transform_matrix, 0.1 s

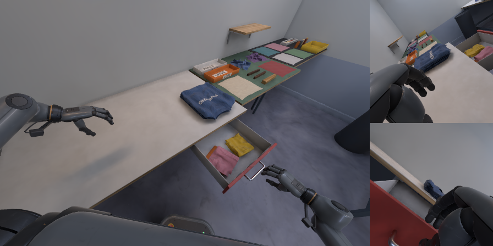R 397 -358 790, 44 40 -80, 58 55 60, 27, tips 17 25 123, 25 68 124, 6 69 124, -14 68 121. L 420 426 1010, 11 -24 -96, -72 65 -24, 70, tips 17 -4 124, 27 -90 125, 6 -90 125, -16 -90 121. Base. Head 9 49. Camera 127 12 1436, 65 10 -75, 15 -99 0
right matrix: -0.683 0.581 0.442 0.397 0.730 0.554 0.399 -0.358 -0.013 0.596 -0.803 0.790; gripper: 0.027; thumb: 0.017 0.025 0.123; index: 0.025 0.068 0.124; middle: 0.006 0.069 0.124; ring: -0.014 0.068 0.121
left matrix: -0.685 -0.720 0.111 0.420 -0.722 0.650 -0.238 0.426 0.099 -0.243 -0.965 1.010; gripper: 0.070; thumb: 0.017 -0.004 0.124; index: 0.027 -0.090 0.125; middle: 0.006 -0.090 0.125; ring: -0.016 -0.090 0.121
base: 0.000 0.000 0.000
head: 0.150 0.849

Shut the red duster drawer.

right matrix: -0.682 0.569 0.460 0.399 0.731 0.540 0.416 -0.361 -0.012 0.620 -0.785 0.754; index: 0.026 0.068 0.124; middle: 0.006 0.068 0.124; ring: -0.015 0.068 0.121
left matrix: -0.685 -0.720 0.111 0.420 -0.722 0.650 -0.238 0.426 0.100 -0.243 -0.965 1.010
